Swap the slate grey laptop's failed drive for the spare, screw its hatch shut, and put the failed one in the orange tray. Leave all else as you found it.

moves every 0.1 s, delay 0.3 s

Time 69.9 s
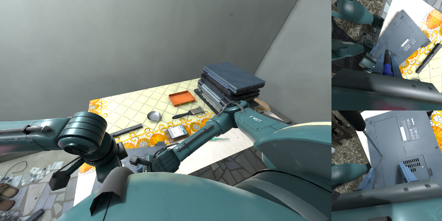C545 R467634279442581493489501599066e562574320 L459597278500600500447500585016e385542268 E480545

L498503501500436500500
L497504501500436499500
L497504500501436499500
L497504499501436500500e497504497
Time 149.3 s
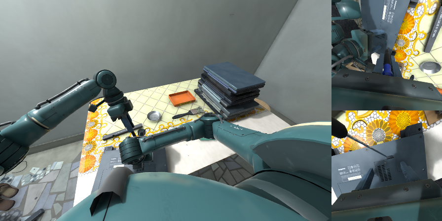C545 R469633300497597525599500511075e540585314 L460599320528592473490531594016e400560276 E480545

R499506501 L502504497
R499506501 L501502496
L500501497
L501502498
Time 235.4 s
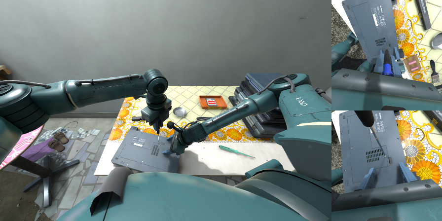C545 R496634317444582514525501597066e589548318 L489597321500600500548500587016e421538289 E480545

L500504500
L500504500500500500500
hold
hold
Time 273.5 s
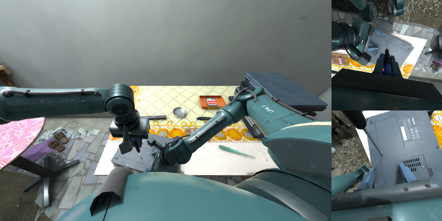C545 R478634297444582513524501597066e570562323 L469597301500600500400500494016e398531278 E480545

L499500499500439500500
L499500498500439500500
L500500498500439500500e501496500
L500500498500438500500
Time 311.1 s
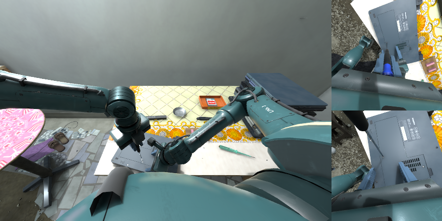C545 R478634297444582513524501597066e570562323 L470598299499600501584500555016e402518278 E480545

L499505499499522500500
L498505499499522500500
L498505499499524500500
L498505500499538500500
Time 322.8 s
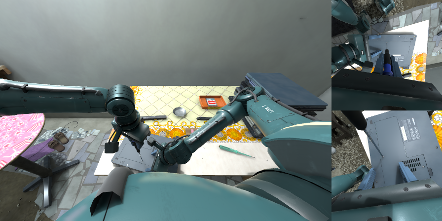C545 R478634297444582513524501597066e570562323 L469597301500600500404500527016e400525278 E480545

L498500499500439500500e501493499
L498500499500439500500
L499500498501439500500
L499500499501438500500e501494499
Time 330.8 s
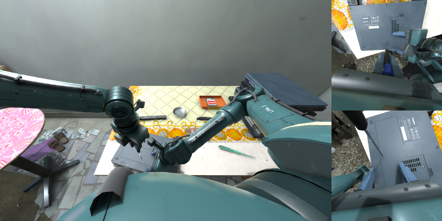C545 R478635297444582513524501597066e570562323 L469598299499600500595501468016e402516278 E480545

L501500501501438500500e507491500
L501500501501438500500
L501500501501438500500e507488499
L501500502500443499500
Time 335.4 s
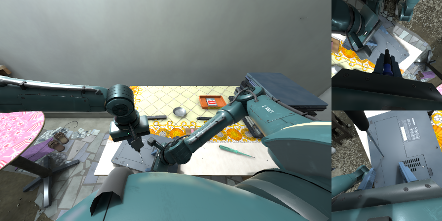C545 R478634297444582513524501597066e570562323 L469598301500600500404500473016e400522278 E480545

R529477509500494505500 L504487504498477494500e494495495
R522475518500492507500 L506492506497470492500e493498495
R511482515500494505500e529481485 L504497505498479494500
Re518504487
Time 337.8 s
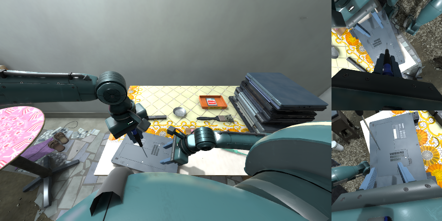C545 R492622301436577508516503599060e602580289 L471590303510600499420507440016e397520276 E480545

R502492507499496504494e498509484 L501500502499491498500
R506478521500489511500e514483505 L504501506498474494500
R510466533500483517494e519471517 L507501509496462490500
R511460536499481519494e512480513 L507500509494459489500
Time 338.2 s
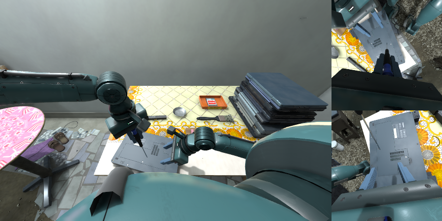C545 R493622301436577507516503599060e599590278 L471591303510600499420507440016e397520276 E480545

R512457535499481520500e501493510 L507500509492459488500
R511457534499481521494e490503513 L508500510491458488500
R511460534499482520500 L508500511489456487500
R508467528499485516497 L508500511487455487500
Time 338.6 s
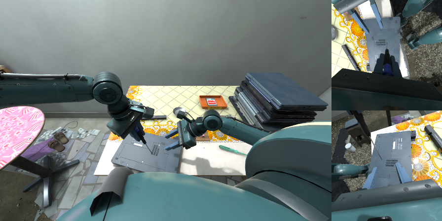C545 R496610313423563493495505600048e605583281 L473591306521598501456510411016e395522274 E480545

R505478518500490511500 L507500510485456486500e493505495
R502490508500495505500 L508499510484457486500
L508499511483456485500
R500500500500500500500 L507500511482457485500
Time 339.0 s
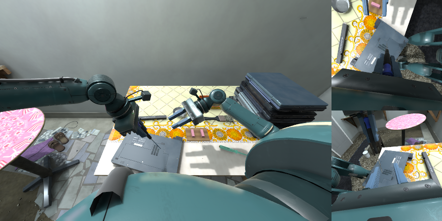C545 R501594327413541472470502595039e599585288 L476591310537593504518497402016e391525272 E480545

L507499511480458484500e495503496
L507499511479459484500
L507499511478460483500
L506500510478463483500
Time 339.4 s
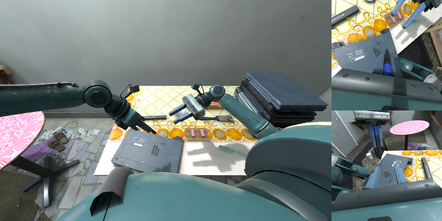C545 R502591329413537468466500594039e597585290 L480591315553584511571463441016e389527270 E480545

L506499510481467484500e499500499
L505499508485475488500e501495500
L503499505490483492500
L501500502495492496500
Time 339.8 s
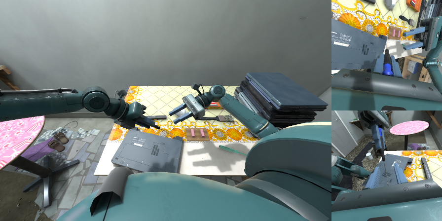C545 R502591329413537468466500594039e597585290 L482591319563576518578437493016e387529269 E480545

hold
L500500500
hold
hold
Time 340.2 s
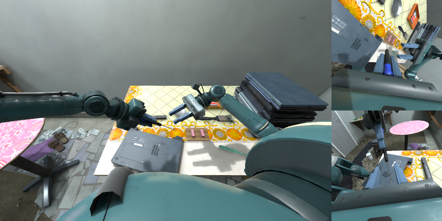C545 R502591329413537468466500594039e597585290 L484590321567571524567429524016e388527269 E480545

hold
R494503497
R487506495
R481509492
R478509492 L500500500500499500500
R478510491500501500500
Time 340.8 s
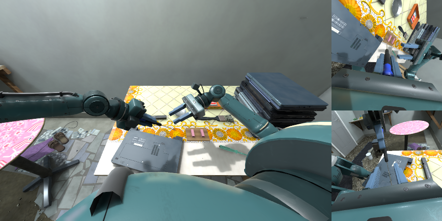C545 R500592328413537468466500594039e596586290 L484590322567571524567429523016e388527269 E480545

R479509492500501500484 L500500500500500500500
R486506495
R493503498
hold
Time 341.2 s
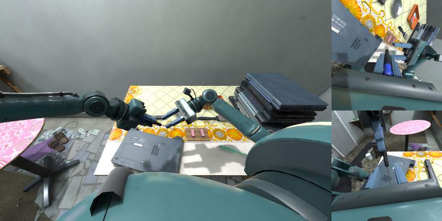C545 R492595325413537468466500594039e592589290 L484590322566571524567429524016e388527269 E480545

hold
R500500500500500500484
hold
hold
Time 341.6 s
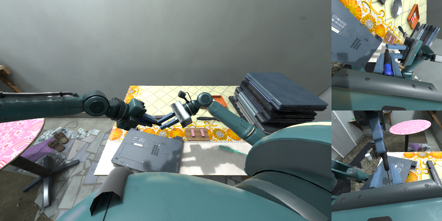C545 R488597324413537469466500594023e590591290 L484590322567571524567429524016e388527269 E480545

hold
R500500499499500500494
R500500499499500500494
hold
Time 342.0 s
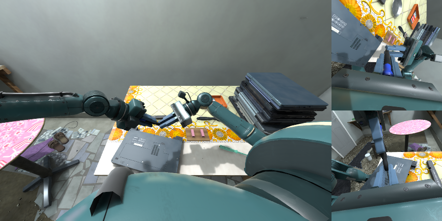C545 R488597324412537469466500594011e590591290 L484590322567571524567429524016e388527269 E480545

hold
L500499501501500500510
L500499501501500500508
hold
hold
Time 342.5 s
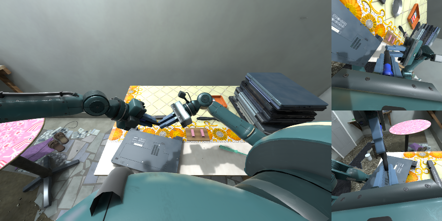C545 R488597324412537469467500594011e590591290 L484590321567571523567429524017e388527269 E480545

L500501499500500500522
hold
hold
hold
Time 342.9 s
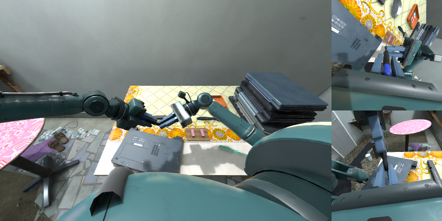C545 R488597324413537468466501594011e590591290 L484590322567571524567429523024e388527269 E480545

L500499500
hold
L497497499
L492492497
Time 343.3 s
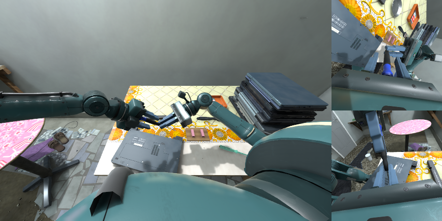C545 R488597324412537469466501594011e590591290 L484590322567571524567429523046e388527269 E480545

L485484494
L477475492
R503500501501500498500 L470473489500500501500
R510501504502501495500 L465475487500499503500
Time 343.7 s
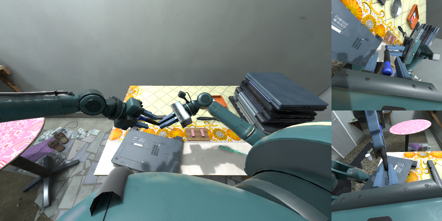C545 R488597324412537469466501594011e590591290 L482588321567571524567429523046e386527268 E480545

R521503508504502489500 L460482485499499506500e480488467
R535506514505503481500 L454490483499498509500e481488464
R547507519507504475500 L451498481499498511500e483491463
R556508522508505470500 L449503481499498513500e484493462
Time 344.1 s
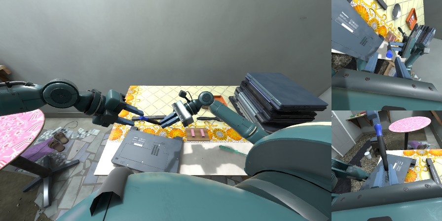C545 R491598325414542470467500594011e591590290 L469577316564572525568431524046e378524257 E480545

R558507522508505470500 L448504481500498513500
R556506521508504471500 L447504481500497514500
R547505517506503476500 L447504480499497514500
R534504513504503482500 L447503481499497514500
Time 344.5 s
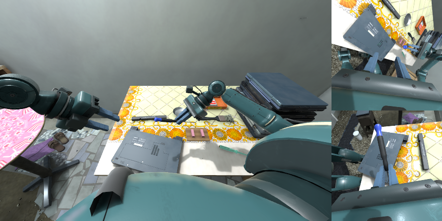C545 R511601333434573481474501596011e601577294 L448576308551582526578443527046e370520241 E480545

R519503507503502490500 L448503482499497513500e494504465
R508501503 L450503482499498513500e496503467
R501500500500500499500 L459503485499498511500
L471502490499499508500
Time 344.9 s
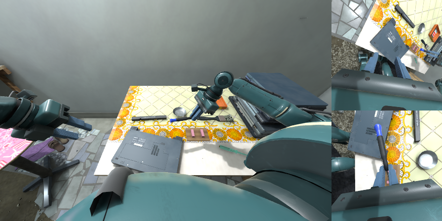C545 R529603339459591490479501598011e606567295 L426578300534590528586458530046e365522225 E480545

L483502494499499505500
L493501498
R500500500 L498500499
hold
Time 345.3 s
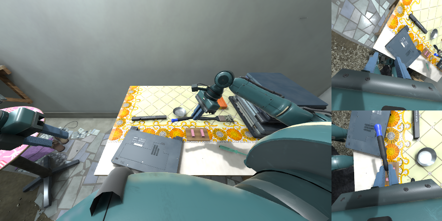C545 R529603340461592491479501598011e607566296 L411578295521594527590470532046e364524214 E480545

hold
B500500503
B498499512
B496498526
B495496540
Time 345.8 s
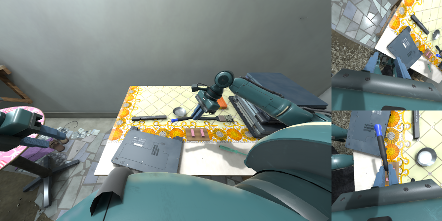C545 R529603340461591491479501598011e606566296 L410578294520594527590471533046e364524213 E480545

B494495552
B492495562
B491494570
B490493575
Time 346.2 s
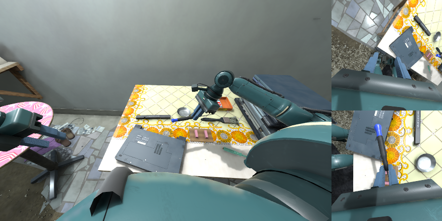C545 R529603340461591491479501598011e605566298 L410578294520594527590471533046e365524210 E480545

B490493578
B490493578
B491493576
B491494571
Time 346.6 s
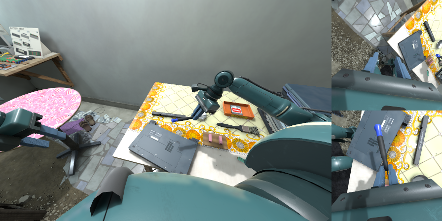C545 R529603340461591491479501598011e605566298 L410578294520594527590471533046e365524209 E480545

B492495563
B493495553
B495496541
B497497528
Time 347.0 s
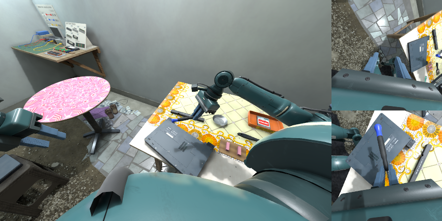C545 R529603340461591491479501598011e606566296 L410578294520594527590471533046e364524213 E480545

B499499515
R500500500 B499499508
B499497514
B498494528
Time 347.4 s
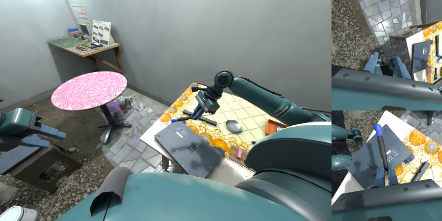C545 R529603340461591491479501598011e606566296 L410578294520594527590471533046e364524213 E480545

B497491543
B496488553
B495486564
B495484571
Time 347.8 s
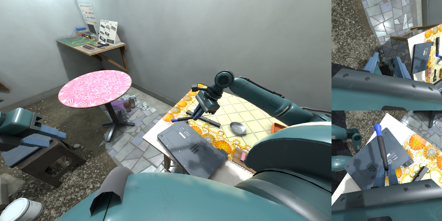C545 R529603340460591491479501598011e607566295 L410578294520594527590471533046e364524213 E480545

B495483576
B495483578
B495484577
B495484575
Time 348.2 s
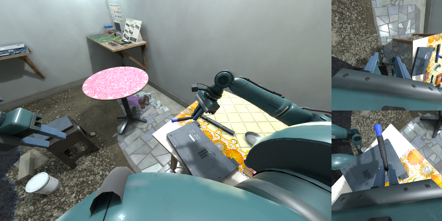C545 R529603340461591491479501598011e606566296 L410578294520594527590471533046e364524213 E480545

B495485568
B495487561
B496489550
B497492538
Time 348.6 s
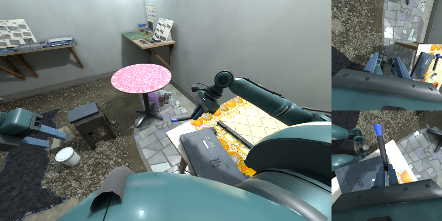C545 R529603340461591491479501598011e607566296 L410578294520594527590471533046e364524213 E480545

B498495525
B499498512
hold
hold
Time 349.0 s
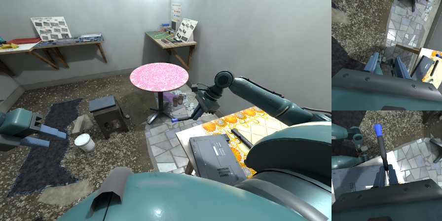C545 R529603340461591491479501598011e607566296 L410578294520594527590471533046e364524213 E480545

hold
hold
R508501498500503500500
R517503495500507500500
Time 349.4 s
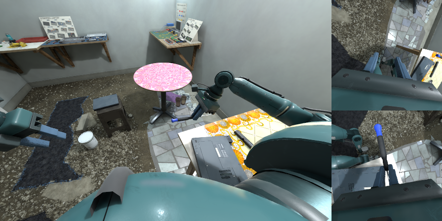C545 R529603340461591491479501598011e607566295 L410578294520594527590471533046e364524213 E480545

R527504492500510500500
R533504491500512500500
R534504491500513500500
R531504491500512500500e513409486
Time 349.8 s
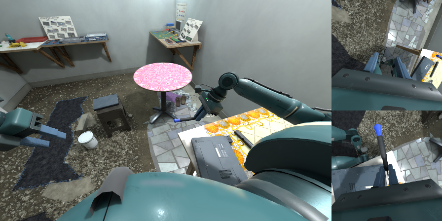C545 R534604338460591493485501599011e610563293 L410578294520594527590471533046e364524213 E480545

R531504491500512500500e501414490
R533504492501513500500e496432486
R539505490501515500500
R549507487500519500500
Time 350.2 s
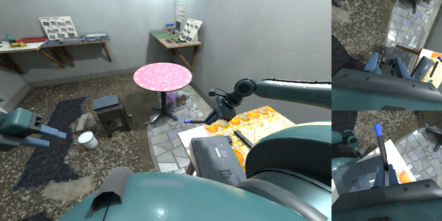C545 R550607334460592501506501600011e619527283 L410579294520594527590471533046e364524213 E480545

R557508485500522500500
R560509484500523500500
R561509483500523500500
R561509482500523500500
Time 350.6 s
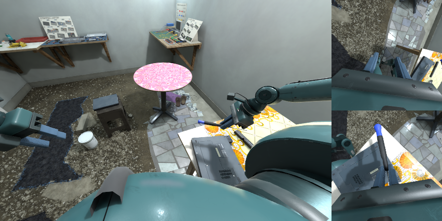C545 R566609330461591511528501596011e617511277 L410578294520594527590471533046e364524213 E480545

R561510482500523500500
R562510482499523500500
R561509482499523500500e505508471
R562509482500524500500e506514469
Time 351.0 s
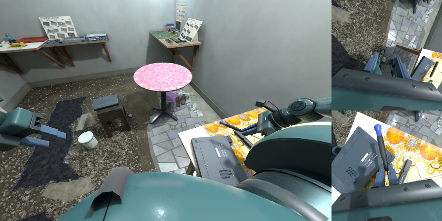C545 R594613322468591525562500579011e619505260 L410578294520594527590471533046e364524213 E480545

R561509482500524499500e505516470
R562509481500524499500e504517474
R562509482500523500500e504520477
R562509482500523500500e504523479
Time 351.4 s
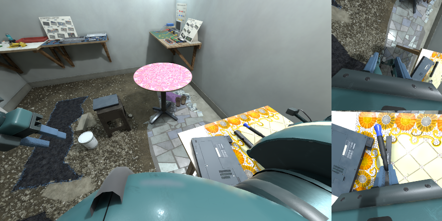C545 R617617316476591533582501557011e620509250 L410578294520594527590471533046e364524213 E480545

R562509481499524500500e503522484
R562508481500524499500e503521489
R560509481500523499500e503523492
R556511483500521499500e504526497
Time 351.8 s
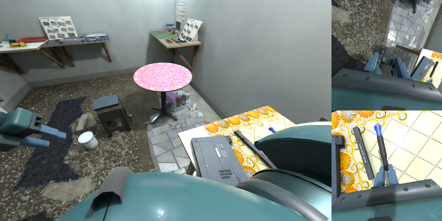C545 R646621307490591539597501522011e622519239 L410578294520594527590471533046e364524213 E480545

R547515486500518500500e503527500
R533520491500513500500e503528503
R519524496500507500500e503528504
R508527500e501526506
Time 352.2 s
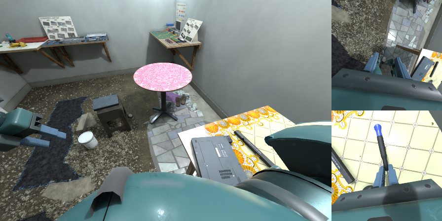C545 R666625301501591541600501495011e623527236 L410578294520594527590471533046e364524213 E480545

R502525501e500521505
R500519502e499516503
R500511501e499511501
Re500505501
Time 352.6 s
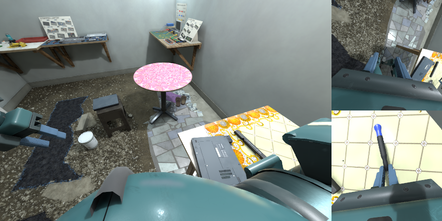C545 R674636300505591540599501486011e624541239 L410578294520594527590471533046e364524213 E480545

hold
hold
hold
R500501500
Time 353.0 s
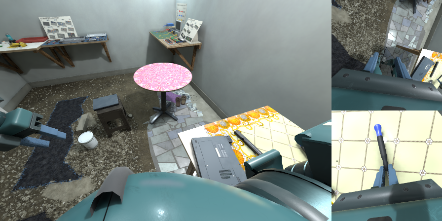C545 R674639300505591540599501486011e624544239 L410578294520594527590471533046e364524213 E480545

R500503500
R500505500
R500505500e499506499
R500505500e499509498
R500506499500501500500e498508497
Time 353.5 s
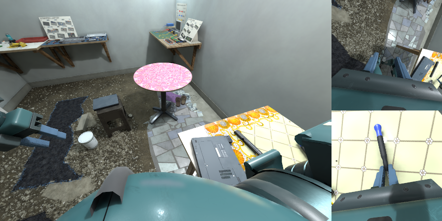C545 R674640300505591540599501486011e624545239 L410578294520594527590471533046e364524213 E480545

R500500500500500500527e500499500
hold
hold
hold
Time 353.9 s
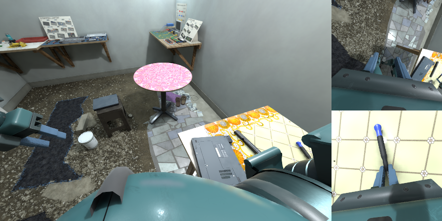C545 R674641300506591541599500486011e624547239 L410578294520594527590471533046e365524213 E480545

hold
hold
R500495499
R500490497500500500503
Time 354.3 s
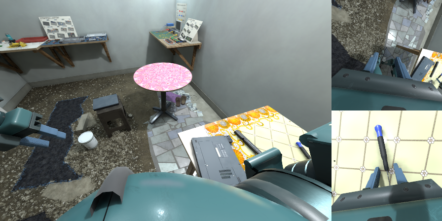C545 R674641300505591540599500486038e624546239 L410578294520594527590471533046e364524213 E480545

R499481494
R497474492500500500511
R494468490
R489465489500500500513
